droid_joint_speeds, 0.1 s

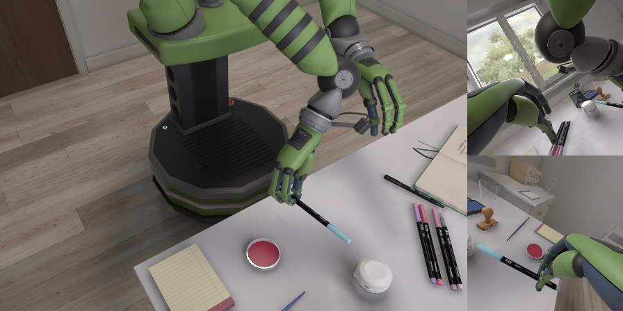R joints -1 56 11 78 104 -74 -45, 753 -263 74, 10 -4 -99, 9 -99 5, 7, tips 15 29 146, 22 51 143, 6 51 143. L joints -47 58 -33 105 11 -46 4, 766 -59 171, 64 -17 -75, -72 19 -66, 35, tips 15 -16 147, 23 -66 144, 6 -66 143. Torso joints 409. Camera 1124 -649 713, -59 38 -71, 54 84 0

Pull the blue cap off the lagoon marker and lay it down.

[-0.03, -0.19, -0.09, 0.46, -0.52, 0.35, -0.01, 1.00, 0.000, 0.000, 0.000, 0.000, 0.000, 0.000, 0.000, 0.000, 0.000, -0.03, 0.08, 0.02, -0.05, 0.09, -0.01, -0.02, 0.70, 0.000, 0.000, 0.000, 0.000, 0.000, 0.000, 0.000, 0.000, 0.000, 0.000]
